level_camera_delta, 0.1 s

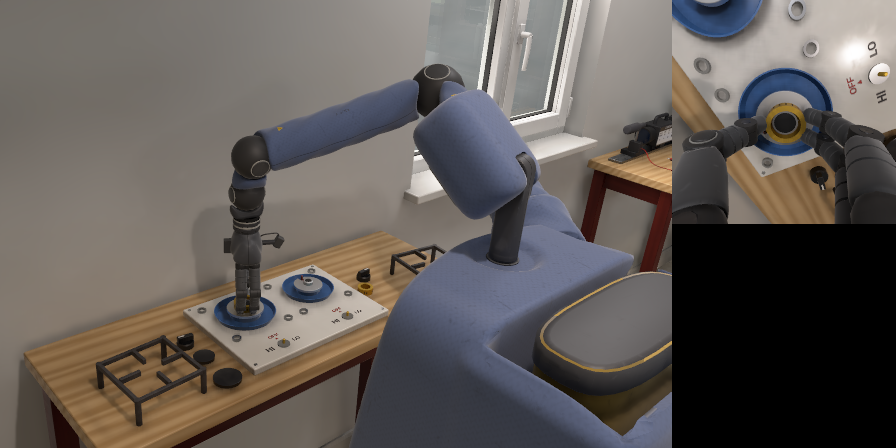R -162 826 1379, -1 100 0, 21 1 -98, 44, tips 0 -33 176, 15 34 178, -15 33 178. Base. Camera 871, 2 41 91, 100 -6 0

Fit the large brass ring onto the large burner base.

R500500500500500500486t500503500i500496499m500497499 B500500500
